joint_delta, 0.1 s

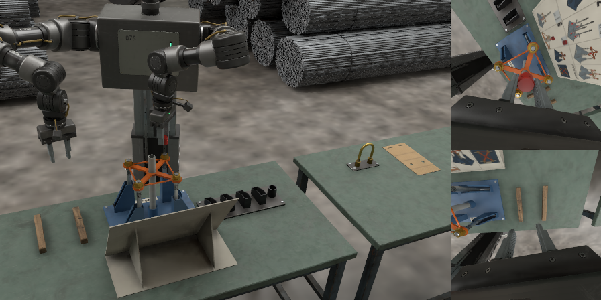R joints 105 41 -115 126 -71 1 143, 428 -272 328, 0 0 -100, 51 -86 0, 42. L joints 107 6 -104 131 -70 5 103, 351 62 363, 0 0 -100, 94 -35 0, 31. Torso joints 915. Base. Camera 1771 154 1230, -84 7 -54, 5 100 7

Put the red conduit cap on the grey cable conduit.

R500498500499500500500500 L505447522465499520524469 B500500500
